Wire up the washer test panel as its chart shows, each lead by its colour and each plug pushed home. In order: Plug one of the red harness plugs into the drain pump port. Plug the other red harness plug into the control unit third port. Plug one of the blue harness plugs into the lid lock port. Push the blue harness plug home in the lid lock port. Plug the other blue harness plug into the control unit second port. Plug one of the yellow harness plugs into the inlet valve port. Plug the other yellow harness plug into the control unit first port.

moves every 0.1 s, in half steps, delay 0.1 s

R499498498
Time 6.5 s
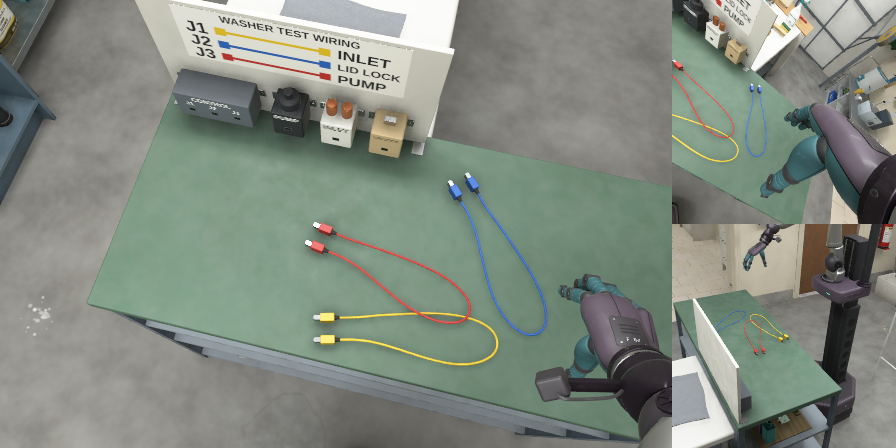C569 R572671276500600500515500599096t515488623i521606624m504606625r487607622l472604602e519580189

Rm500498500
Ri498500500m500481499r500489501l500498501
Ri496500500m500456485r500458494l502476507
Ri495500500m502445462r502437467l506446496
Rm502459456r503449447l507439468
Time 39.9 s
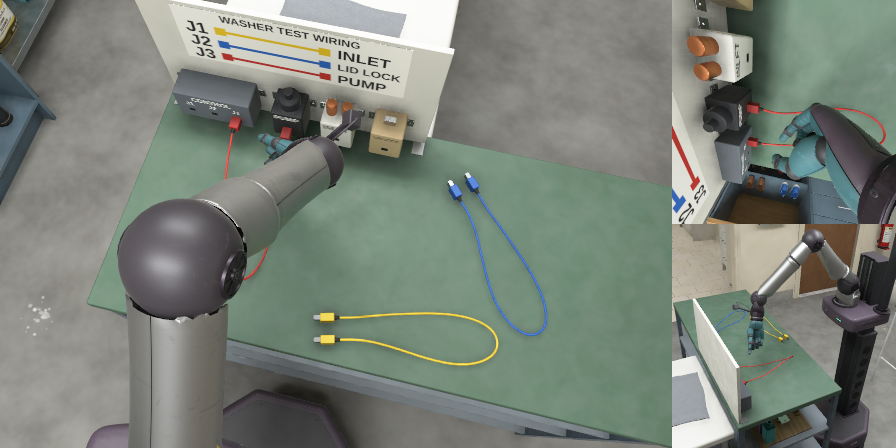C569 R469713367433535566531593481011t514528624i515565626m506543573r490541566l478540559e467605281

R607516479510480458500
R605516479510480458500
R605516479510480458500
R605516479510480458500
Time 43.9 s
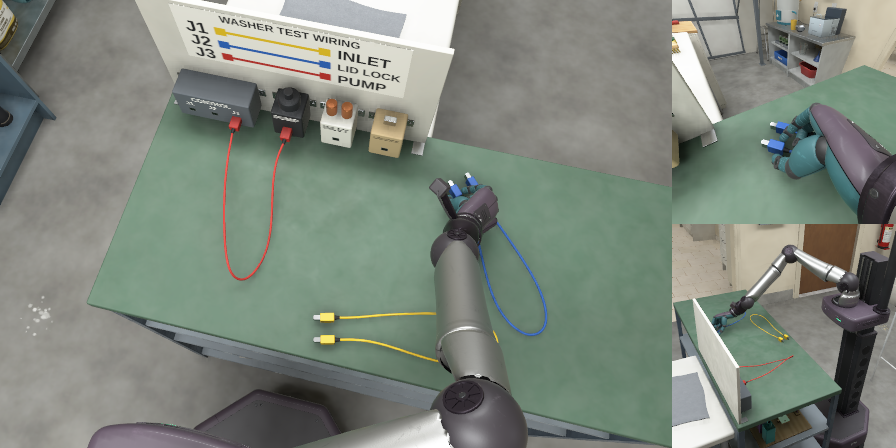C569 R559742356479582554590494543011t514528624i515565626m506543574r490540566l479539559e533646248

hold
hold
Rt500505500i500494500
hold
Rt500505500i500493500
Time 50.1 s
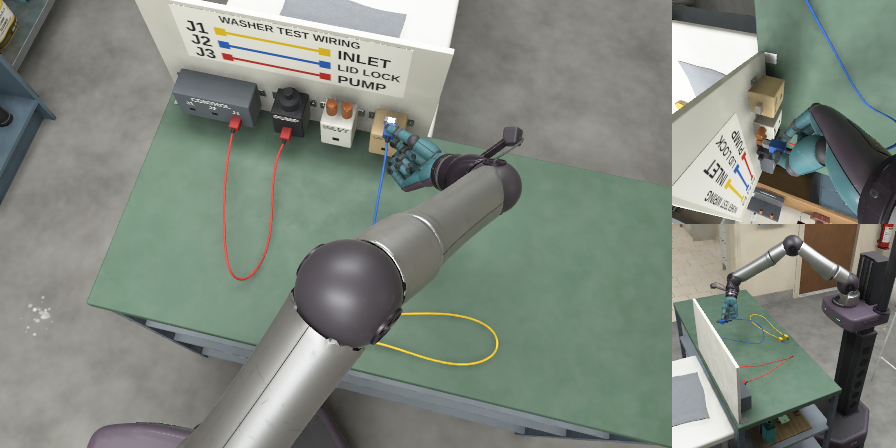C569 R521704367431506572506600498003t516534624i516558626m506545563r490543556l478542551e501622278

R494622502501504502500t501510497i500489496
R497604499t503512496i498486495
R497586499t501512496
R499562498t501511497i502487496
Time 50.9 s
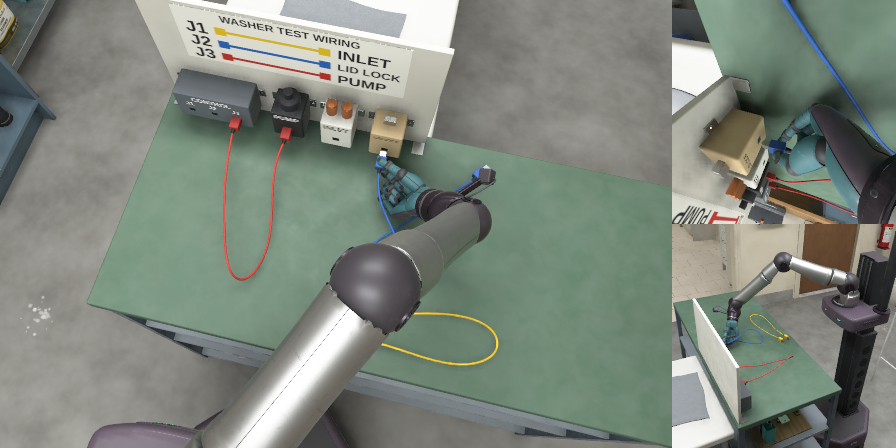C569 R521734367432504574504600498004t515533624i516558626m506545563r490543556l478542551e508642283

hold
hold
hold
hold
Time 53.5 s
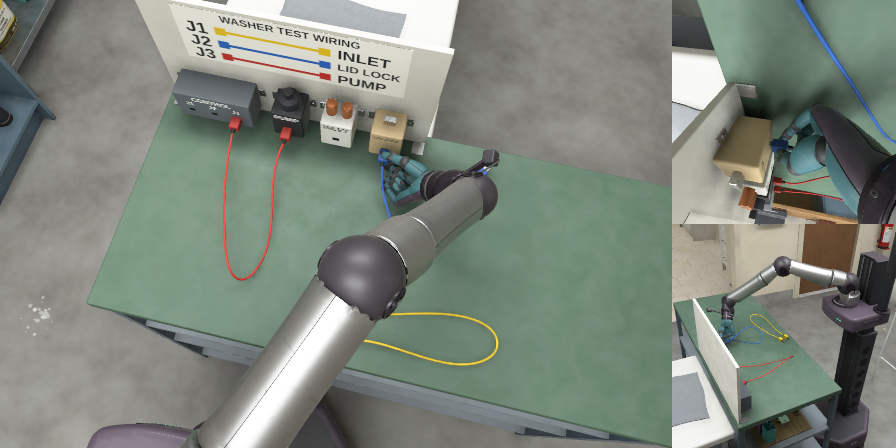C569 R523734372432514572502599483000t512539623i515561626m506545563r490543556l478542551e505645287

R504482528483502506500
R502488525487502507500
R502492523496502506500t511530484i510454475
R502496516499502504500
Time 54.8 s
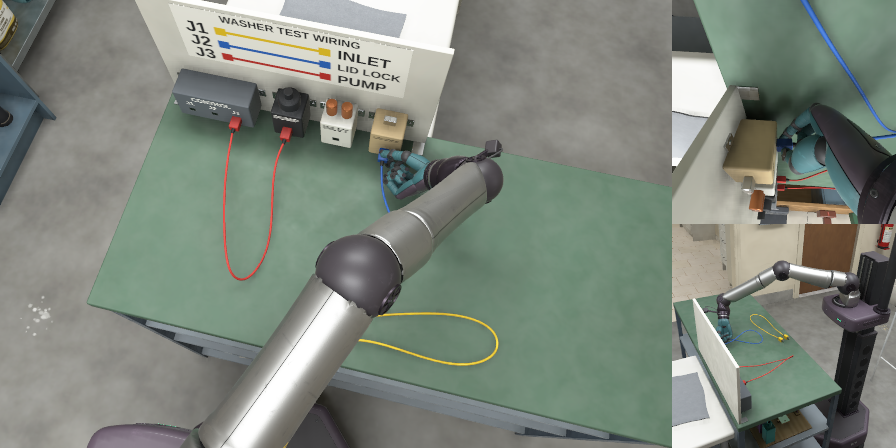C569 R523733375432515572499598478000t506543621i515564627m506545563r490543556l478542551e504649289

R494510494530500494500t500498499i499506499
Rt505491501i500507499m500499504r500498503l501499503
R496502495506500498500t508489502i500502499r500497504
Rt511488503i501499500m500499508r500498507l501498506
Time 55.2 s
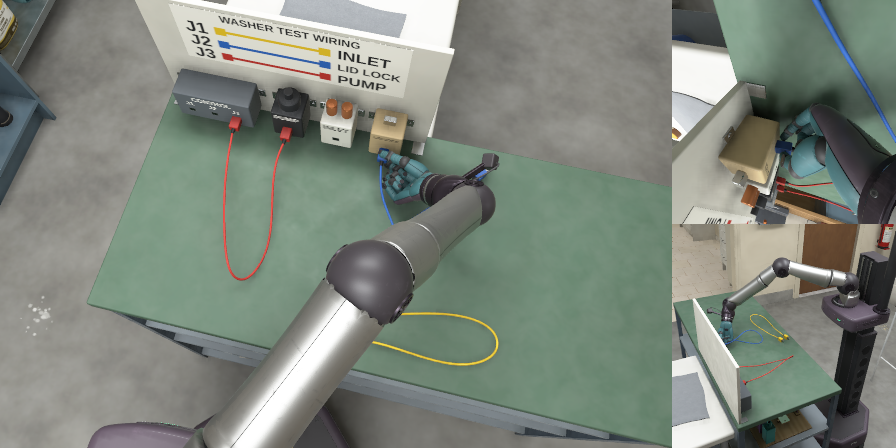C569 R523734375432504574503600497007t506535621i514570626m506545564r490543556l478541551e507647287

Rt507493502i500497499m500500506l500499504
Rt502498501m500500505r500499503l500500503
Rt499501500r500500502l500500502
Rt499502500i500499500m500500502r500500502
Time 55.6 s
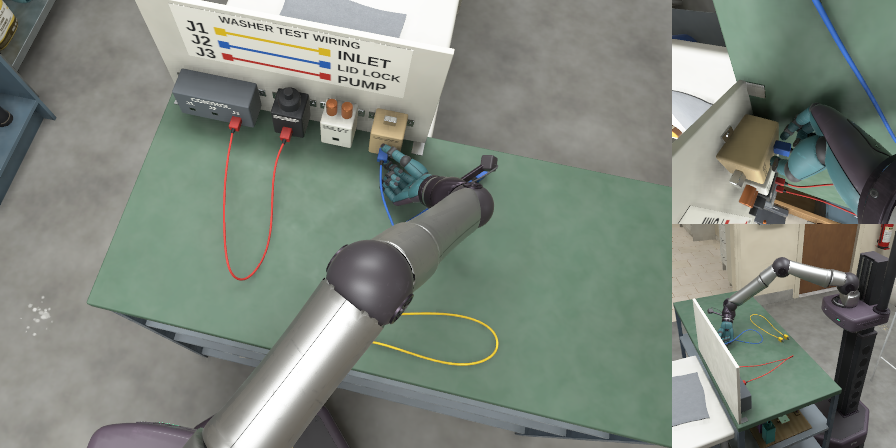C569 R523735374433504574503600498016t515525624i515568625m507543572r490540564l478540557e507647286

R499498498m500500502r500500502
Rr500500502l501500501
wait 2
R496498484l500499501
R492498473501502497500
R488498462503502497500
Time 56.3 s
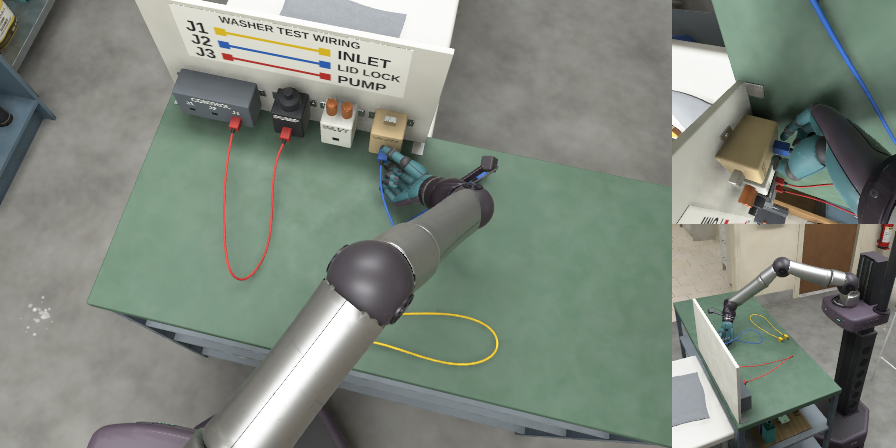C569 R522735373433504574504600498014t515526624i515568625m507543574r490540566l479539559e507647286

R488498460503502497500
R492498471
hold
hold
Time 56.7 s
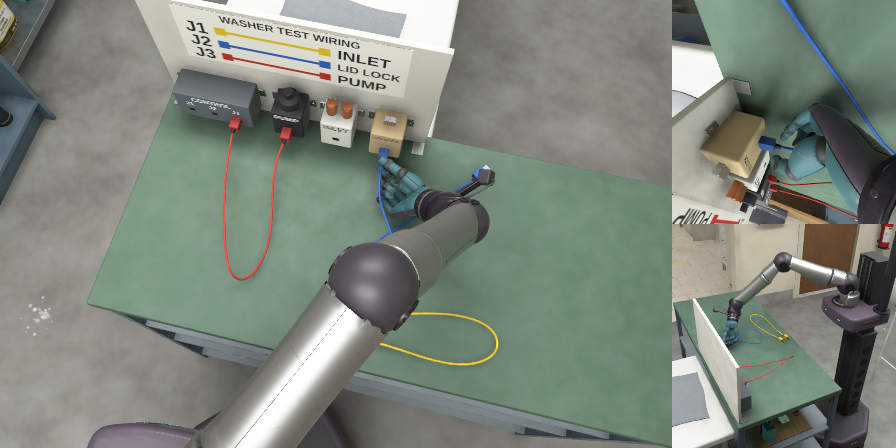C569 R521735368434504575505600499014t515526624i515568625m507543574r490540566l478539560e508641284

Rt500504500i500495500
hold
Rt500504500i500495500
Rt500504500i501495500
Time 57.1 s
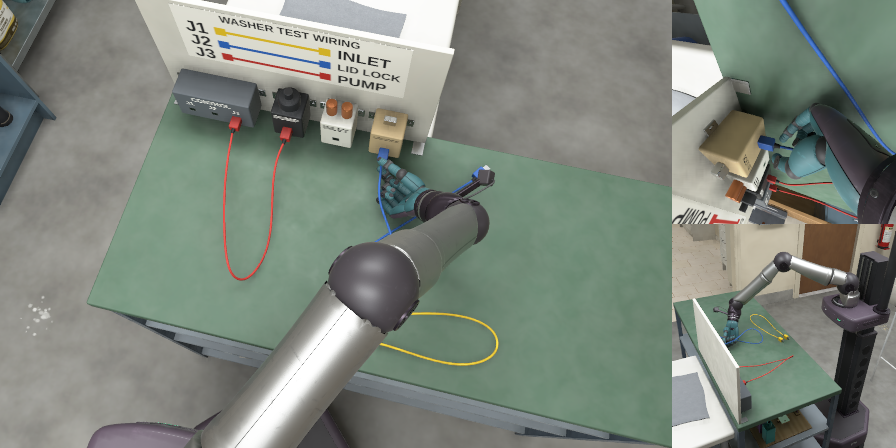C569 R521735368433504575505600499010t515529624i515565625m507543574r490540566l478539560e508641284

Ri501495500
Rt500503500i501495500
Rt500504500i500495500
Ri500495500
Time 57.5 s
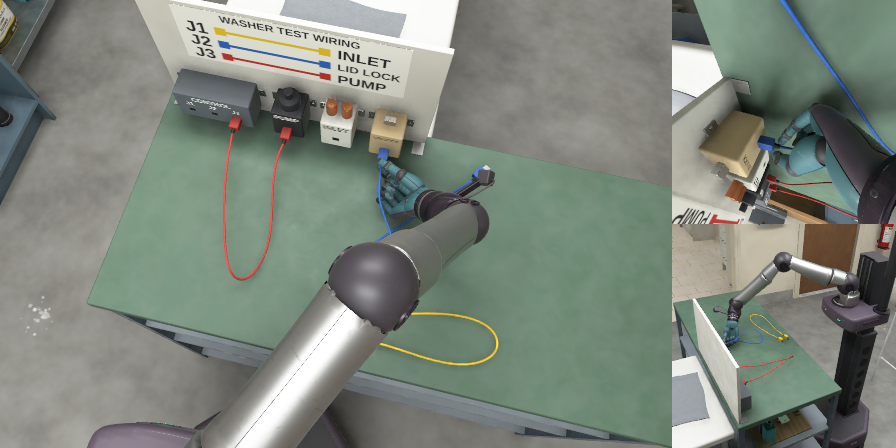C569 R521735368433504575505600499003t515533624i516558626m507543574r490540566l478539560e508641284

Rt500504500
Rt500504500i500500499
Rt500504500
Rt500502499i501495499
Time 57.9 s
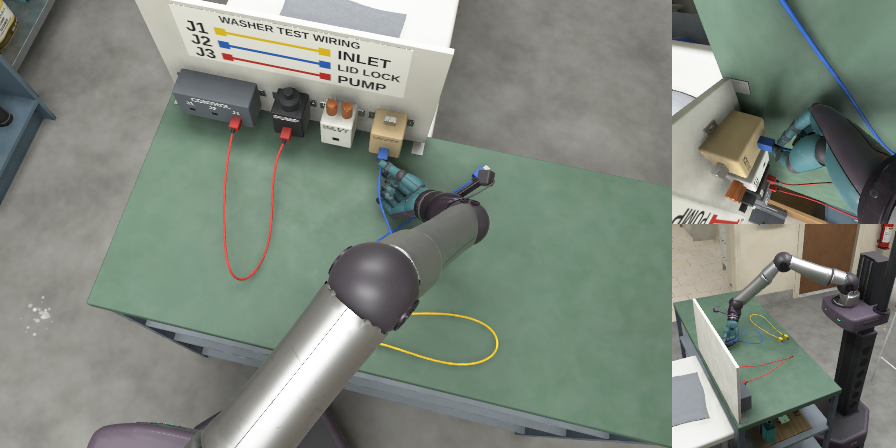C569 R521735368433504575505600499000t515537624i516556626m507543574r490540566l478539560e508641284

Rt501509496i502487496m500500498r500500498l501501498
Rt502516494i504480493m500500497r500500497
Rt502519492i504479491m500500497l501500497
Rt501519493m500500497r500500497l501500497
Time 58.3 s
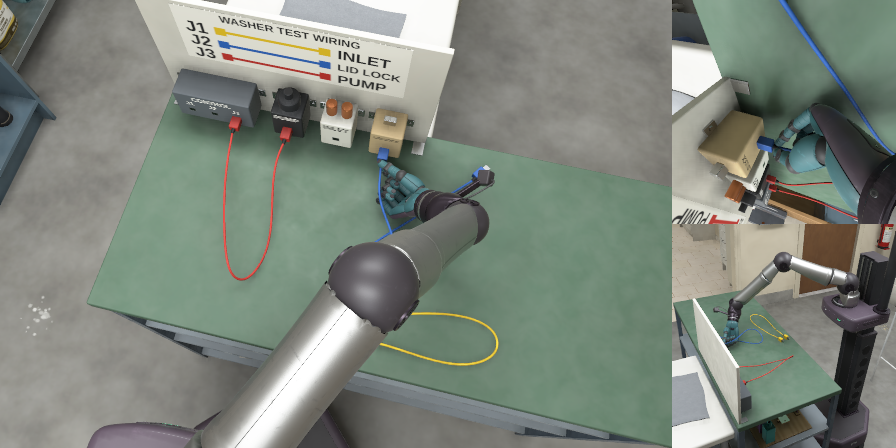C569 R521735367433504574505600499000t516538624i519554626m507543572r490540565l479540558e508641284

Rm500500497r500500497
Rt502514495i501485494m500500497r500500497l500500498
Rt503509497i502491497m500500497r500500497l500500498
Rt502506498i501493498m500501498r500501498l500501499
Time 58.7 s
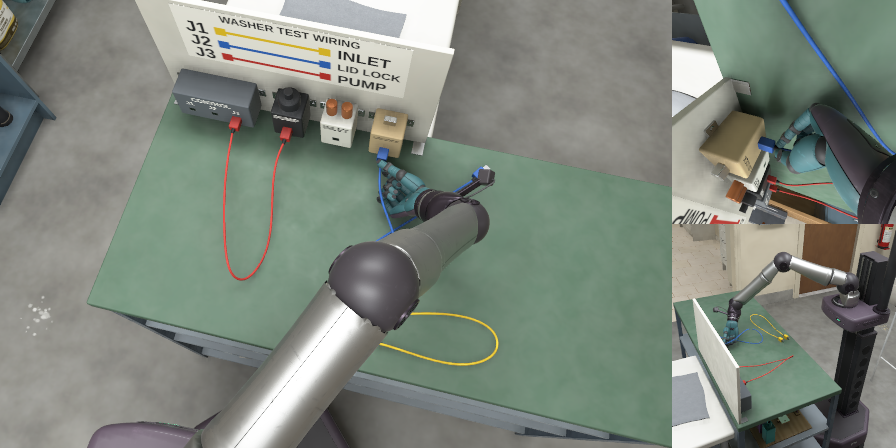C569 R521735368434504575505600499000t514537624i517553625m507544568r490540561l479539555e508641284

Rt502507498m500501500
Rm500500501r500501501l500500501
Rt502509498i501491497
Rt502510497i502490496
R498496501r500501500
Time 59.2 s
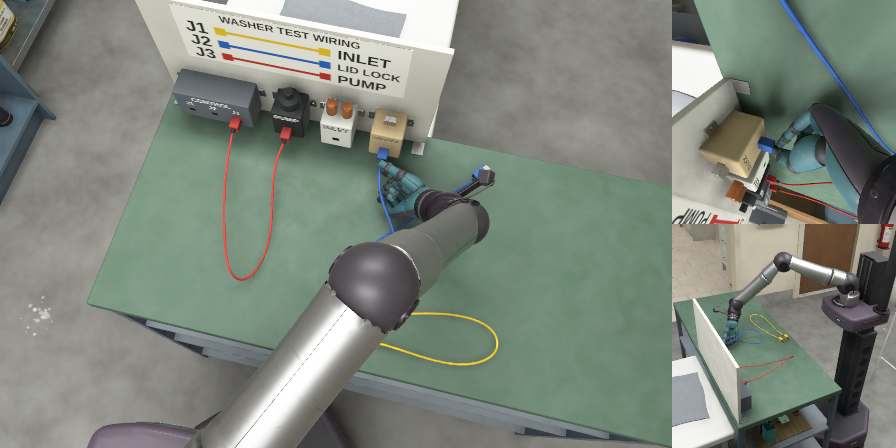C569 R521735368434504575505600499000t514537624i517553626m507544568r490541560l479540555e508641284

R501494508t502508497i501492497
R503492514t501508498m500500501
R504490518r500500501
R505488520t503509498i502490497
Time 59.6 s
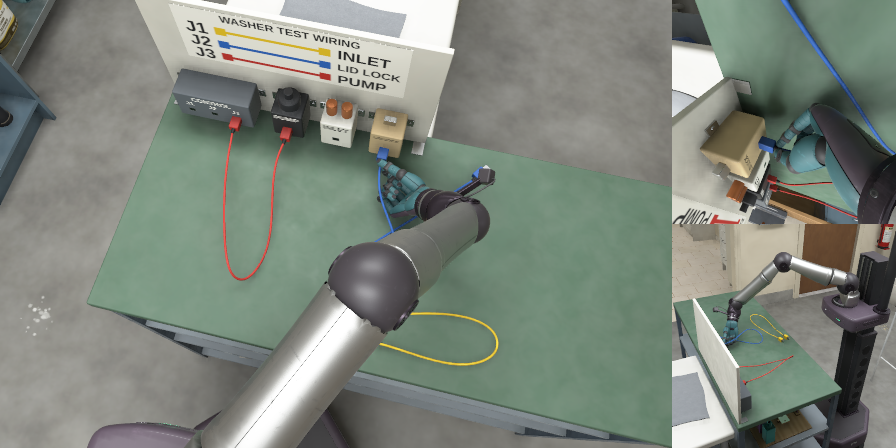C569 R521734368433504574505600499000t513537624i516554626m507544568r490542560l478540555e507642284

R504488522t504510497i502489496r499500500
R504488522
Rt504506498i502490497
R501488521
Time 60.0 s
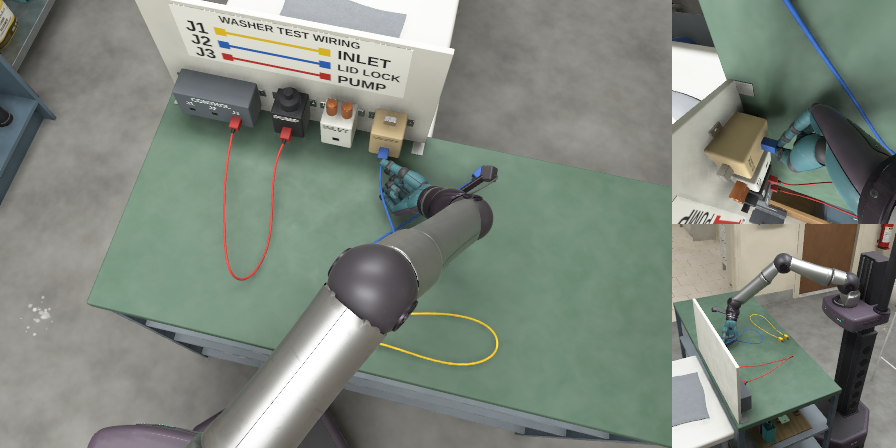C569 R522734369433505574505600498000t512540624i516555626m507544569r490541561l478540555e507643284

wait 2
R500490519r500500501l501500501
R499496509t502503499i502491497m500500501
R500502500t501496500i500499498m500500503r500500502l500500502
R499502498t501490501i499507499m500500505r500500502
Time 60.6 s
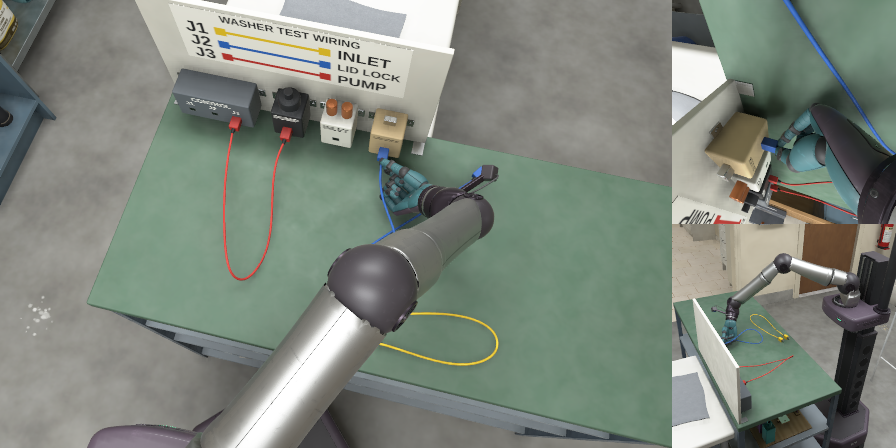C569 R522734369433505574505600498000t514540623i516556626m507544569r490541562l479540556e508643284

R501500497t501489501i499509499m500500505l500500502
R506498492t501490501i499511500m500500502r500500502
R510496481t500496500i499506500m500500501l500500502
R519488464i500502500
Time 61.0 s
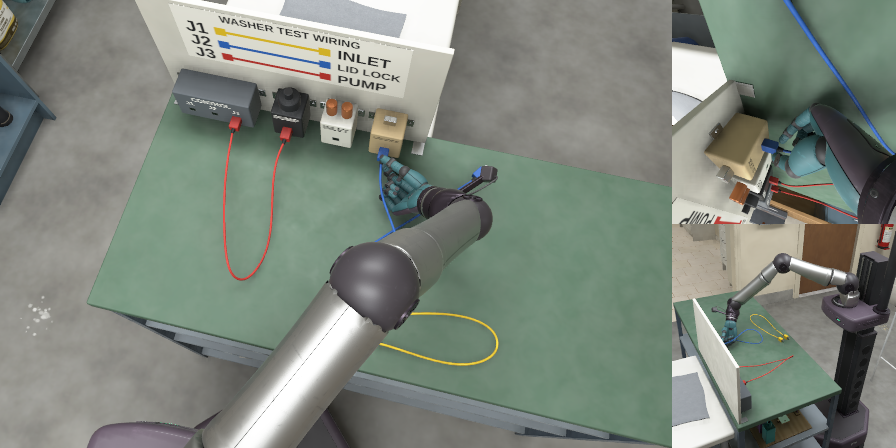C569 R522735369433504574505600499010t515529624i515563625m507544574r490541564l478540558e508643284

R524478447r500499501l501500501
R522452431i500499500
R515430422
R513412412497498492500r500500501
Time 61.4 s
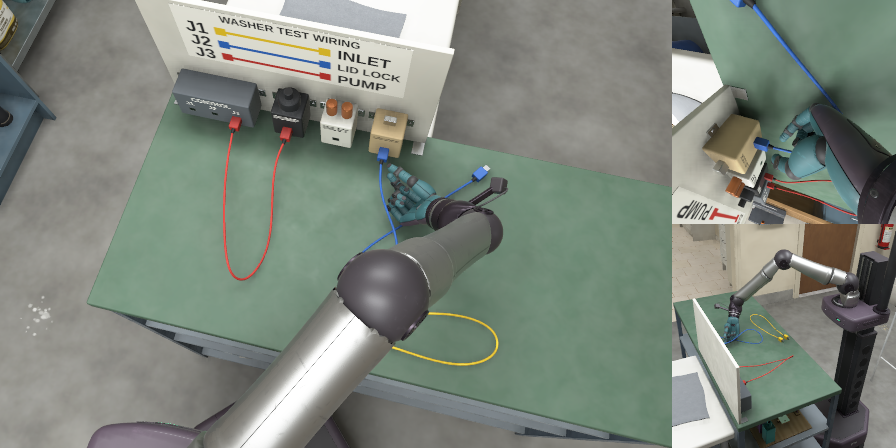C569 R526732361434504575505600499012t515528624i515565625m507544574r490541565l479540559e510638280

R516412407493498486500
R530438413487496475500
R543470423482494466500e464442488
R551504439478492461500
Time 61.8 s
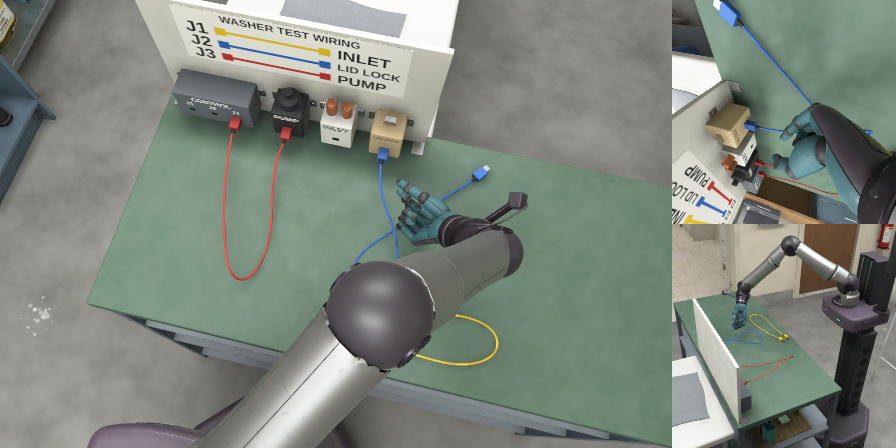C569 R529718347434511574512599496012t515528624i515565625m507544574r490541566l479540559e507621272

R555520451477492459500
R556528454476492458500
R558526456478492457500
R558522456478492457500
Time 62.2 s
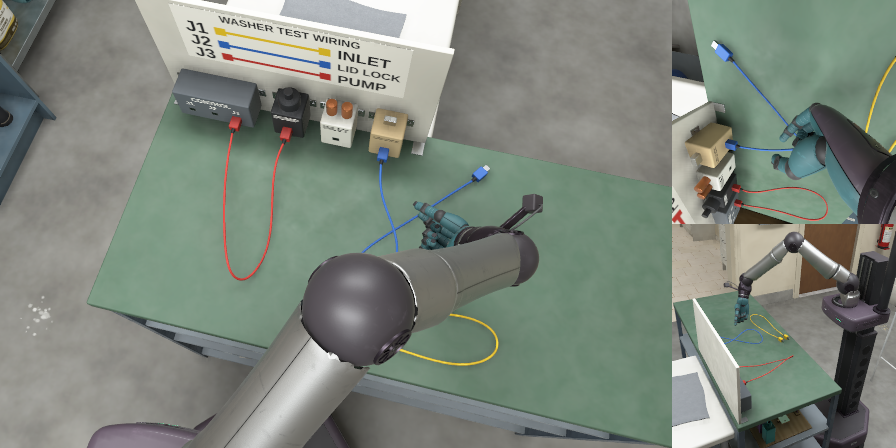C569 R538721337436535568534593484012t515528624i515565625m507544574r490541566l479540559e502617273

R559518458480490456500
R560512459480488456500
R562508459480486456500
R564504458479486459500
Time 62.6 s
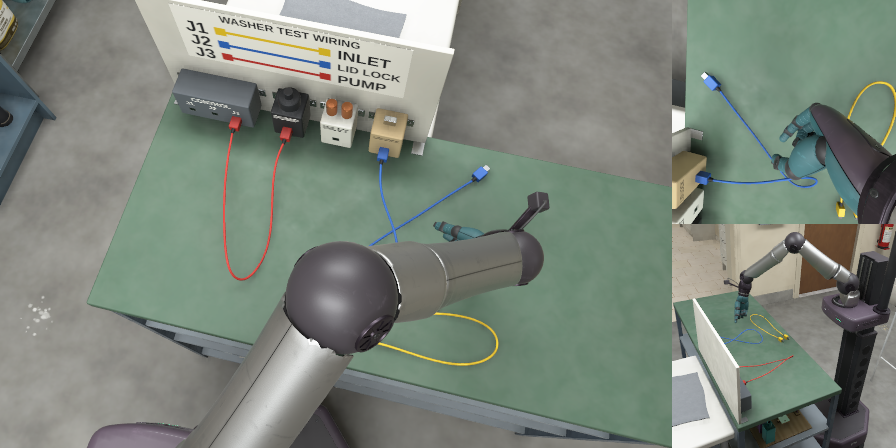C569 R548726329444558559557579476012t515528624i515565625m507544574r490541566l479540559e498616276

R564502458481486458500
R563500463481484458500
R562500465481482458500
R563500467481482460500
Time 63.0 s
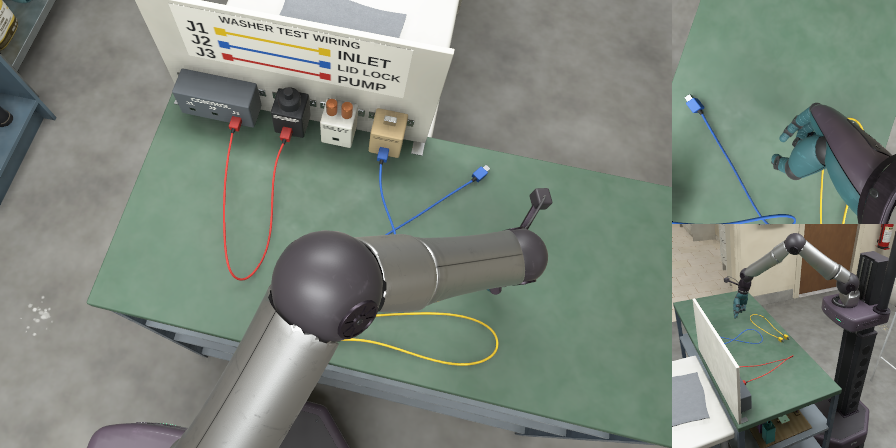C569 R560727322456577547576559474012t515528624i515565625m507544574r490541566l479540559e495616278

R563500469481480460500
R562502471483480459500
R561502474483478459500
R556502480484478461500
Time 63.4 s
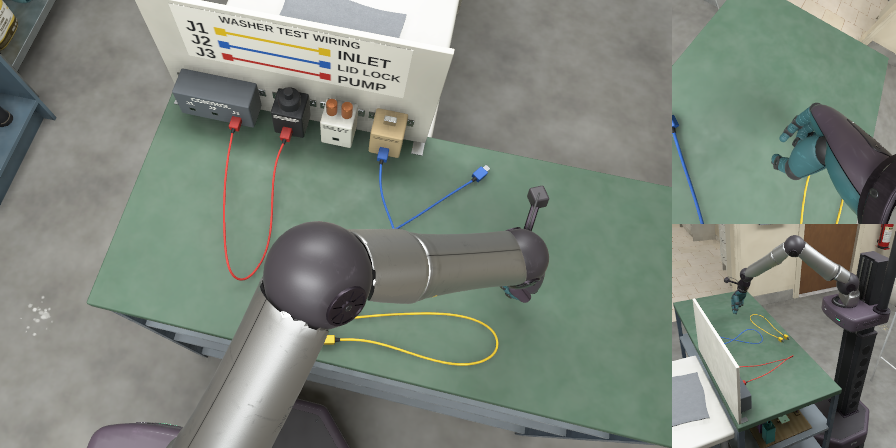C569 R571728316471590533590537478012t515528624i515565625m507544574r490541566l479540559e493618281

R557500482484476461500
R555496487484476461500
R554496489484474461500
R549494493484474461500
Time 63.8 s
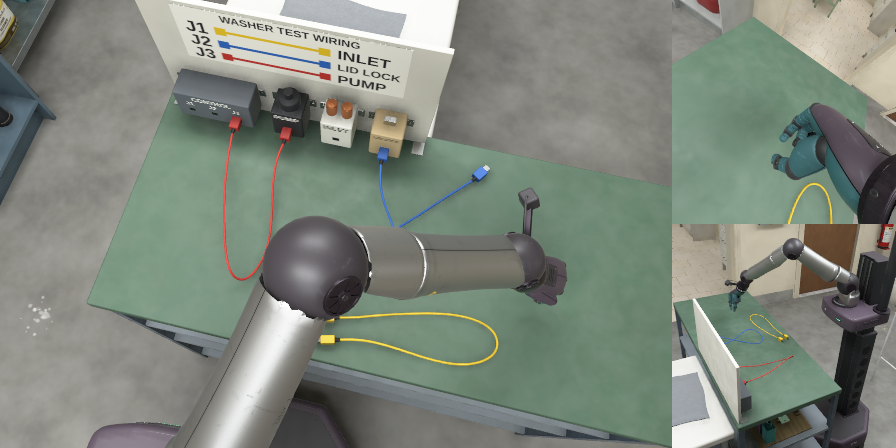C569 R582729313488597521598514488012t515528624i515565625m507544574r490541566l479540559e493621284

R546492498485472463500
R543488502485472463500
R543486506485470465500
R538484510485470465500
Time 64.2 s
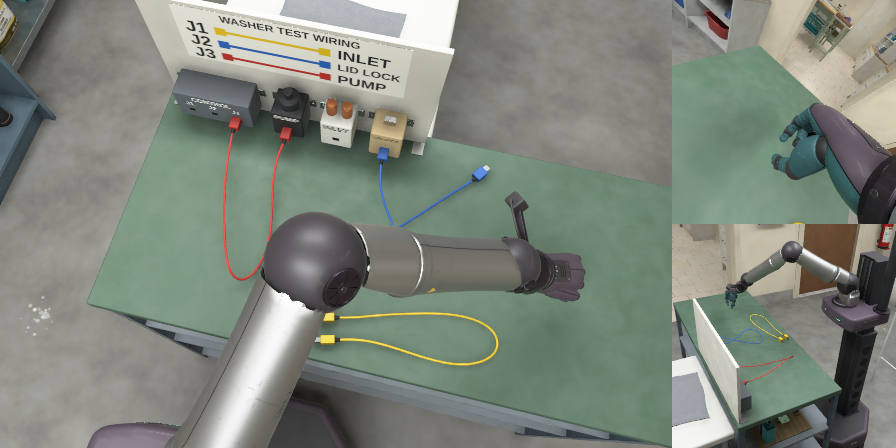C569 R591728312507599511600493504012t515528624i515565625m507544574r490541566l479540559e492624286

R534484513485470465500
R529484515486468467500
R526484518486468467500
R523482522487466469500
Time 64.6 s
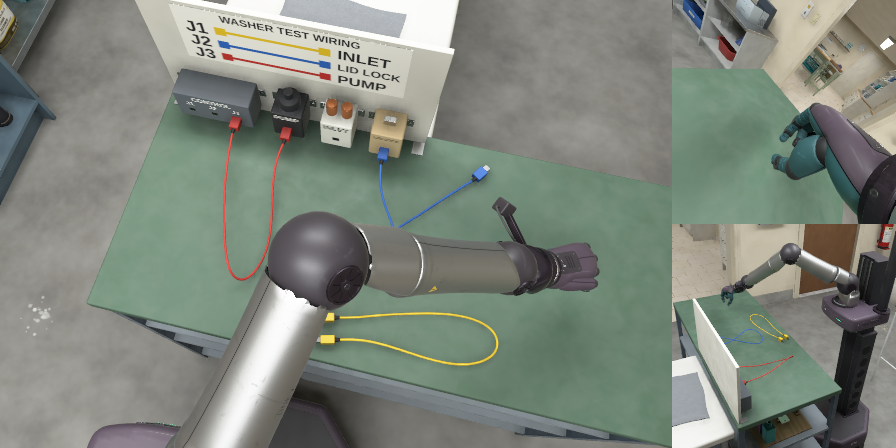C569 R598725314525597505594475523012t515528624i515565625m507544574r490541566l479540559e493626287

R518484527487466469500
R513482531487466469500
R510482533487464469500
R504484535487464471500
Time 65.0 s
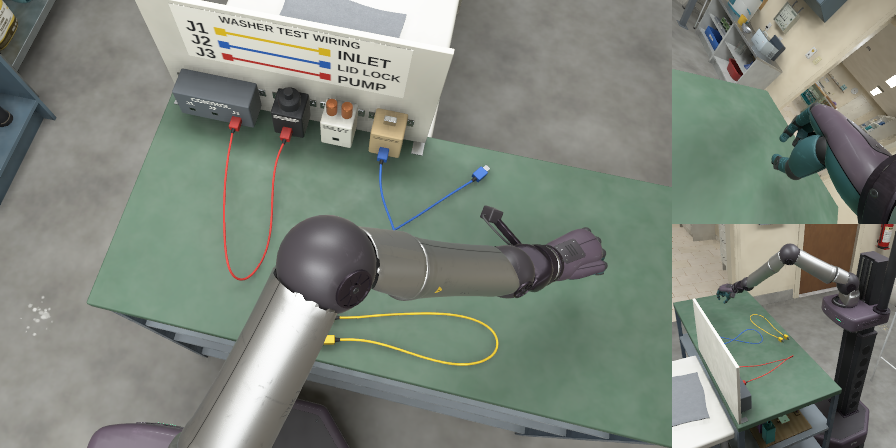C569 R602722318541591503581461543012t515528624i515565625m507544574r490541566l479540559e495627286

R500486536488462472500
R495488538488462472500
R491488539486462473500
R487488541486462473500
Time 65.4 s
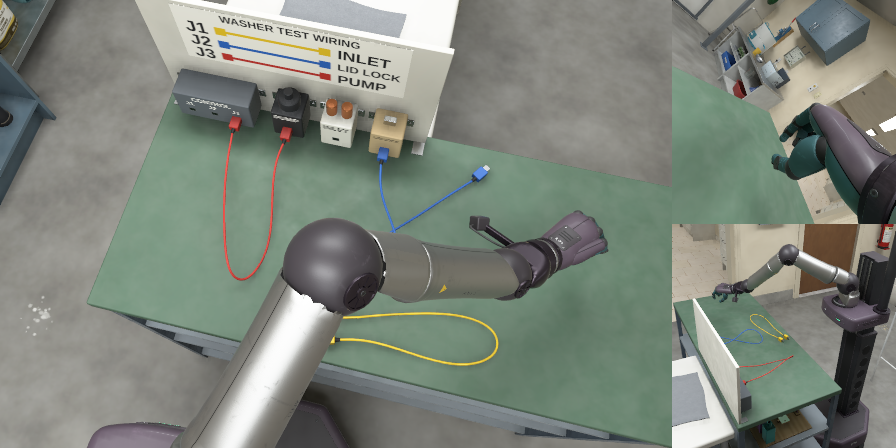C569 R603720325555583506563454563012t515528624i515565625m507544574r490541566l479540559e497629286

R481490543487462475500
R477492542487460477500
R471496544487460477500
R469498543488458479500
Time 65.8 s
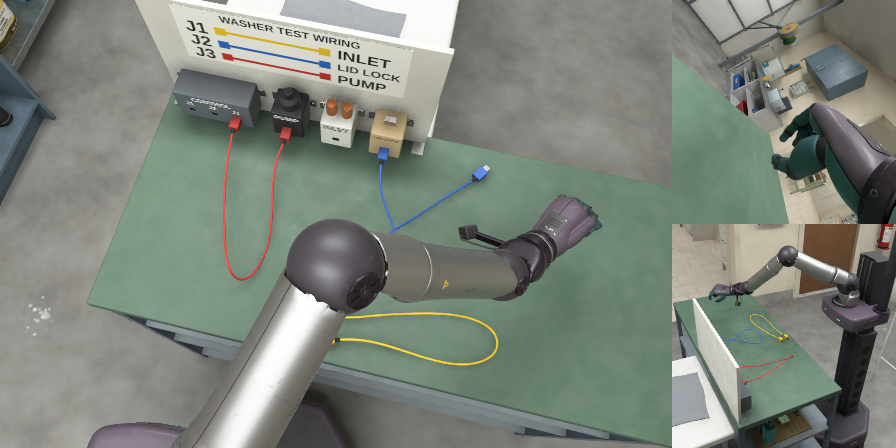C569 R601718332565575513540452578012t515528624i515565625m507544574r490541566l479540559e497630286

R464500543486458479500
R462502541486458479500
R457504539487458481500
R454508538487458481500
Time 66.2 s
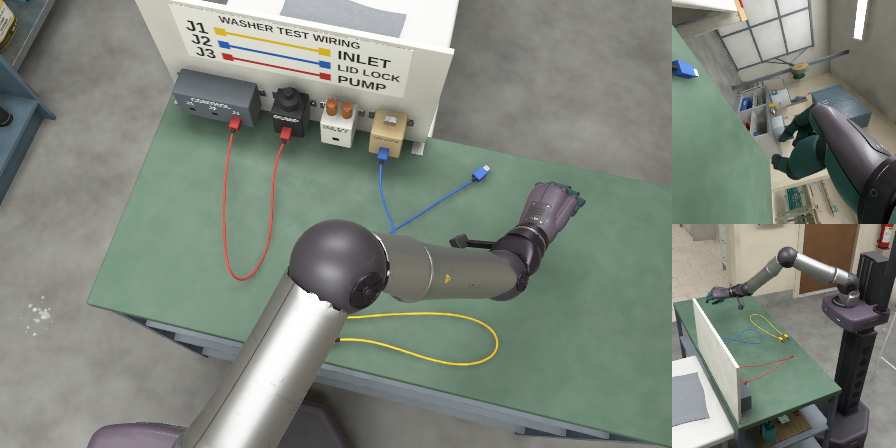C569 R596718340569568523514456589012t515528624i515565625m507544574r490541566l479540559e498632287

R453510534488460483500
R464508524490470489500
hold
hold
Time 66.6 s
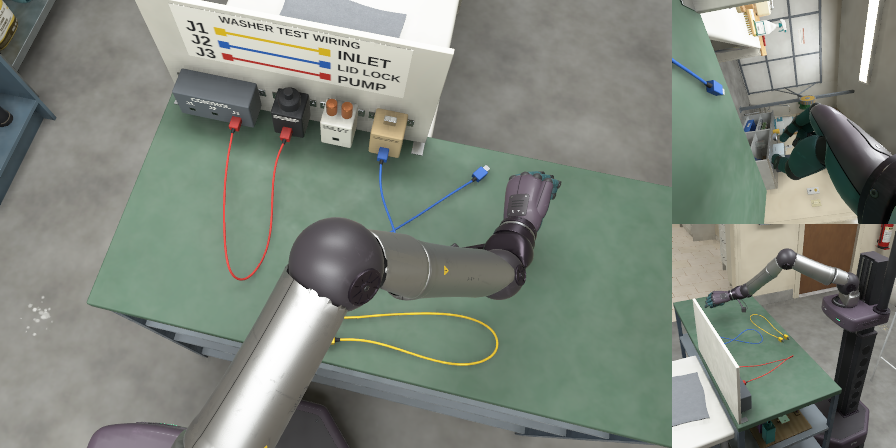C569 R589719347569563534489462592012t515528624i515565625m507544574r490541566l479540559e497633288

hold
hold
R479504507496486495500
R460510519492472490500
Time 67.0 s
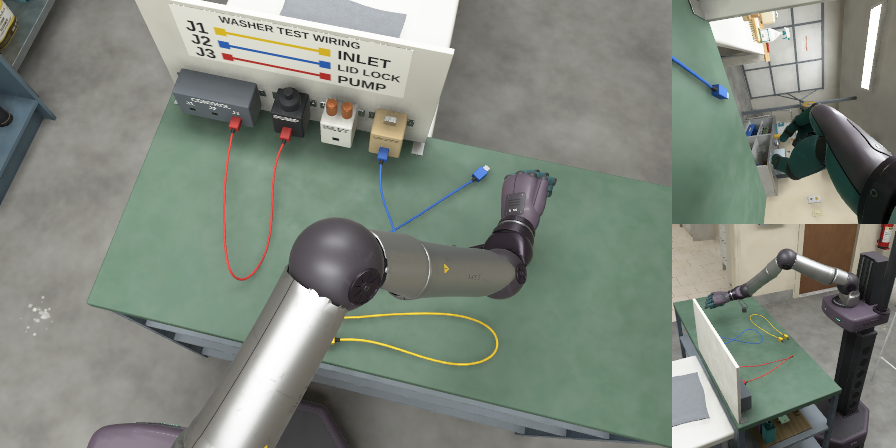C569 R588719347569564535486464592012t515528624i515565625m507544574r490541566l479540559e498633288

R443518525487460488500
R436520523485456488500
R435524519483456489500
R433524515484456491500
